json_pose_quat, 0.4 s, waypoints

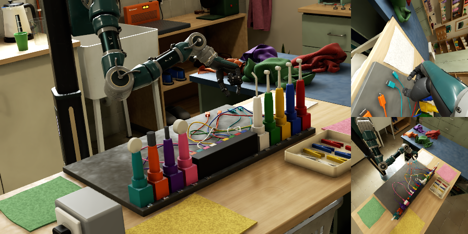R 448 -397 94, 1 -46 -89, 100 1 0, 13, tips 15 27 125, 16 66 125, 6 43 74, -10 40 66, -21 39 60. Base. Camera -345 -2150 710, 29 89 -34, 94 -34 -8
{"arm": {"position": [0.448, -0.397, 0.094], "rotation": [0.169, 0.685, 0.690, -0.164], "gripper": 0.013, "thumb": [0.015, 0.027, 0.125], "index": [0.016, 0.066, 0.125], "middle": [0.006, 0.043, 0.074], "ring": [-0.010, 0.040, 0.066], "little": [-0.021, 0.039, 0.060]}, "base": [0.000, 0.000, 0.000]}

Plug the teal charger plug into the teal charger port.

{"arm": {"position": [0.448, -0.394, 0.091], "rotation": [0.124, 0.828, 0.512, -0.194], "index": [0.015, 0.067, 0.125], "middle": [0.006, 0.043, 0.073], "little": [-0.021, 0.039, 0.059]}}
